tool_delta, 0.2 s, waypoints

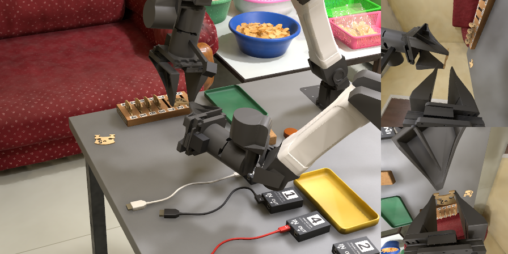R -1 664 1162, -20 98 -7, -84 -21 -50, 45. L 20 674 1133, -70 -10 70, -21 98 -8, 28. Camera 797, 1 53 85, 100 -2 0

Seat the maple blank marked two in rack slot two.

R500499501500500500498 L499502501499500500500
